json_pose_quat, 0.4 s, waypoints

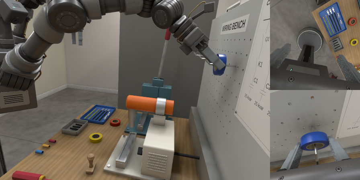R 561 -788 1327, 51 -57 -65, -75 -67 0, 60. L 387 -17 1341, 0 0 -100, 0 -100 0, 110. Camera 73 -1048 1384, 57 77 -30, 81 -58 5
{"right": {"position": [0.561, -0.788, 1.327], "rotation": [0.171, 0.828, -0.370, 0.384], "gripper": 0.060}, "left": {"position": [0.387, -0.017, 1.341], "rotation": [0.000, -1.000, 0.000, 0.000], "gripper": 0.110}}

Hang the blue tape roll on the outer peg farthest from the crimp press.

{"right": {"position": [0.564, -0.793, 1.312], "rotation": [0.172, 0.827, -0.370, 0.386], "gripper": 0.050}, "left": {"position": [0.386, -0.017, 1.341]}}
